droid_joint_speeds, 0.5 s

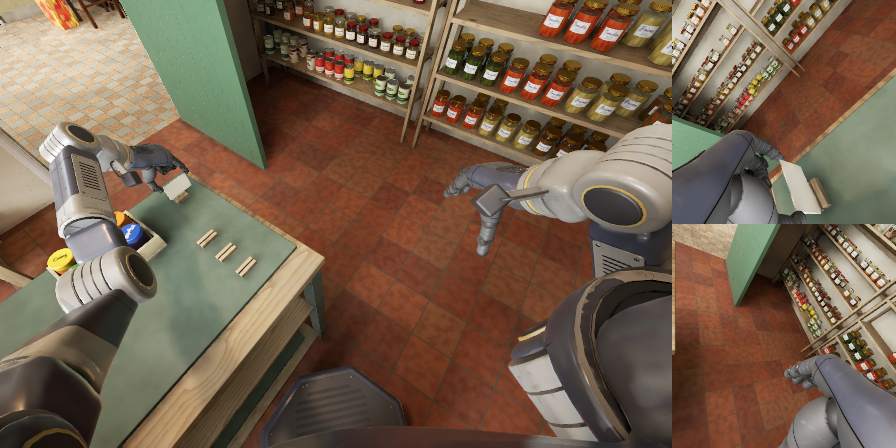R joints 76 55 -45 141 65 -116 32, 329 -274 1049, 0 0 -100, 100 0 0, 96, tips 15 -12 123, 21 106 124, 4 106 125, -13 107 122, -28 104 102. L joints 18 60 6 35 27 -73 -74, 692 329 869, 12 12 -98, -70 71 0, 40, tips 16 -15 124, 15 -97 126, 6 -44 69, -10 -40 61, -21 -40 55. Torso joints 579. Base. Camera 104 -13 1428, 55 -10 -83, -18 -98 0

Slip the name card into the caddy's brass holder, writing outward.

[0.00, 0.00, 0.00, 0.00, 0.00, 0.00, 0.00, 0.00, 0.000, 0.000, 0.000, 0.000, 0.000, 0.000, 0.000, 0.000, 0.000, 0.000, 0.000, 0.000, 0.000, 0.000, 0.000, 0.00, 0.04, -0.01, 0.06, -0.01, -0.09, 0.05, 0.73, 0.000, 0.000, 0.000, 0.000, 0.000, 0.000, 0.000, 0.000, -0.005, 0.000, -0.002, -0.003, -0.001, 0.000, -0.003, 0.000, 0.000, 0.000, 0.000]
